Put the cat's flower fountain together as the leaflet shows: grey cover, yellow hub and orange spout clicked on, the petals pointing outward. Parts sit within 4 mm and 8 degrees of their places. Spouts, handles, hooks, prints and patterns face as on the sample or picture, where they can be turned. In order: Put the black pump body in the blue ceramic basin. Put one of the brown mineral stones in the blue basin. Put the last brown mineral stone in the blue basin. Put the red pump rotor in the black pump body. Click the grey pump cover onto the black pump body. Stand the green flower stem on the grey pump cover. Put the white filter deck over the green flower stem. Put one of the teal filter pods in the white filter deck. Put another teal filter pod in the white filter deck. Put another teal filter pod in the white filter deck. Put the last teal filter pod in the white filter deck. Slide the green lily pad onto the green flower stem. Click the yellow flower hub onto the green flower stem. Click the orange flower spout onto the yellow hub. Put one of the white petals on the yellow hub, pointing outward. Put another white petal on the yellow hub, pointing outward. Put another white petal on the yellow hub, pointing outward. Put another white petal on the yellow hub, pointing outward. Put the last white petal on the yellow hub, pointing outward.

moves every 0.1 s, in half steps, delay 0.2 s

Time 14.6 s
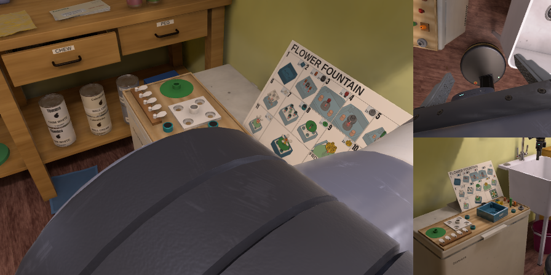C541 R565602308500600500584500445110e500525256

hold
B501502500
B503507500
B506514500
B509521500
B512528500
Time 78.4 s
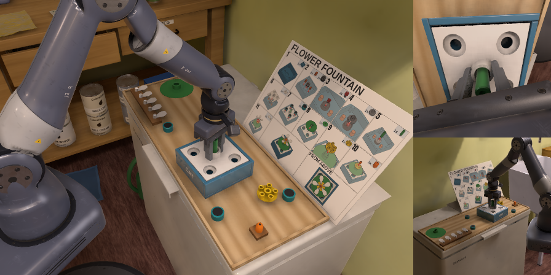C541 R505668418500600500432500427034e457545391

hold
R500496500500500500500
R500484500
R501470498
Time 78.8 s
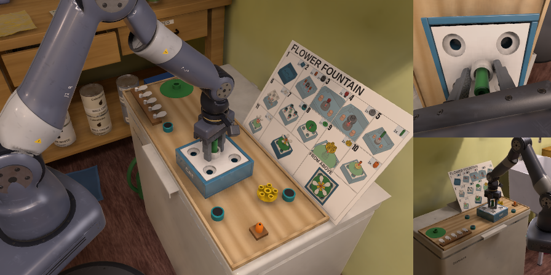C541 R505668418500600500432500426042e457545391

R513450493
R523440484
R519458454
R510488421501502502508
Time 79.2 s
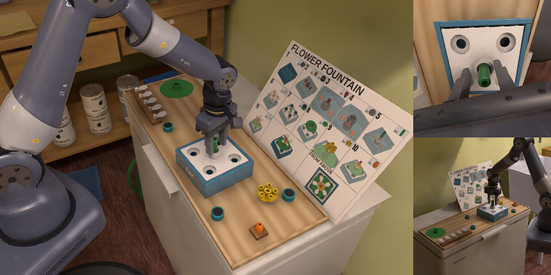C541 R507660418500600500432500426042e454543389

R498520405
R490540407500500500500
R487550412
R486554417
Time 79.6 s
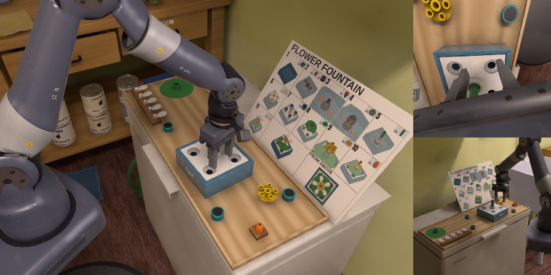C541 R509660401499600500432500427050e454540381

R491550426
R493544436
R498532453
R501520471
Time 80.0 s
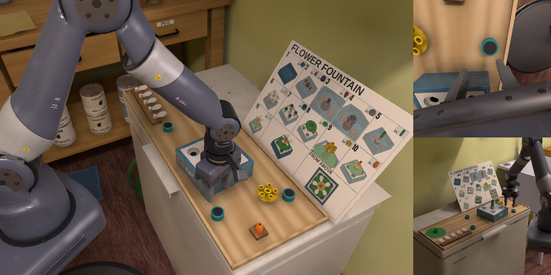C541 R507671383500600500432500427050e459542374

R500510485
hold
hold
R500498500
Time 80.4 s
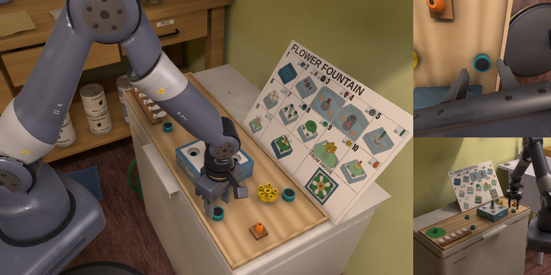C541 R507675378500600500432500427050e463544371

R500500500
R499510498
R499520498
R499520498
R499514498500498500477
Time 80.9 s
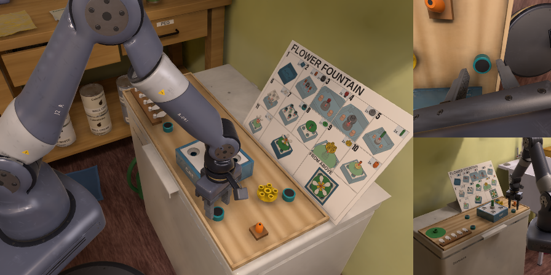C541 R507677377500600500432500427050e463545371

R500508500
R500502500500502500500
hold
hold
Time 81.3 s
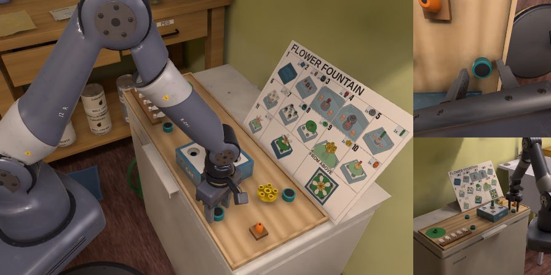C541 R507680377500600500432500426050e466547371

hold
hold
hold
hold
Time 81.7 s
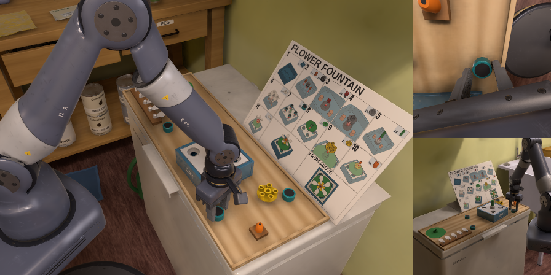C541 R507680377500600500432499427034e466547371

hold
R499476502
R496450509502502499500
R494430524500504500500
R491426544500506500500
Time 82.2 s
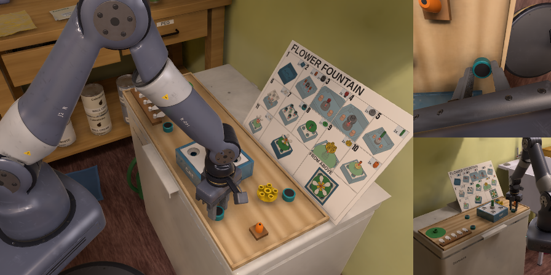C541 R507678378500600500432500427032e465546371

R488440565500506500500
R484458581500504500500
R484482581500504500500
R486502572500506500500
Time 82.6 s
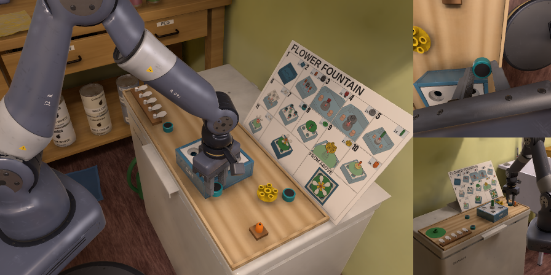C541 R505663387500600500429500430032e454538374

R490514550
R496514530502504499500
R497508513
hold
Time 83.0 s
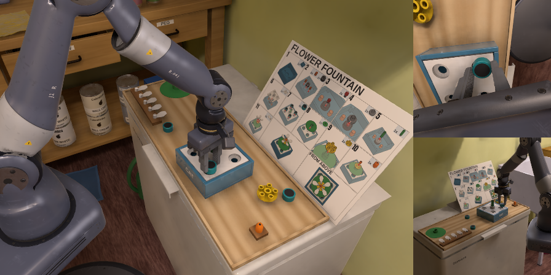C541 R502662402500600499427499432032e452539381

hold
hold
R500502500
R499508498
R499510498
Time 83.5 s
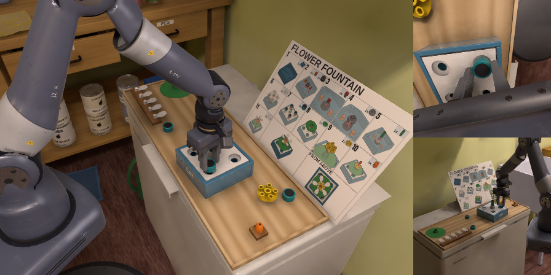C541 R502663404500600500426500433032e452539382

R500510500
R500510500
R499510498
R498506499
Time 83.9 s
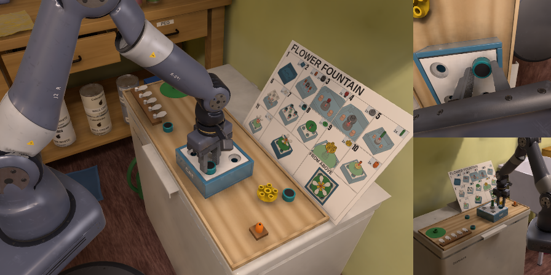C541 R502665404500600500426500433032e454540383

R498502501
R500500500
hold
hold
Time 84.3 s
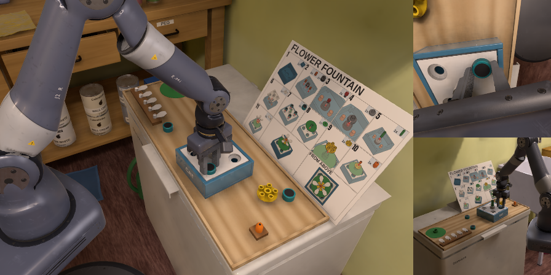C541 R502667404500600500426500433032e454541383

R499500498500500500510
R499500498500498500508
hold
R500498500500502500500
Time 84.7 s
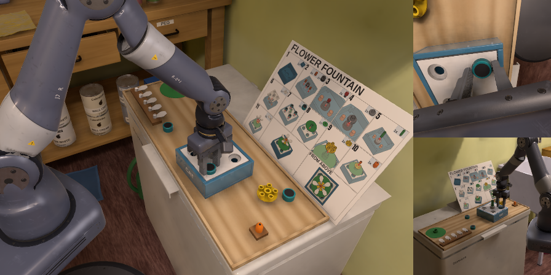C541 R502667404500600500426500433041e455541383

R498492501
R503484497500500500500
R524468488500496500500
R552456476500492500500
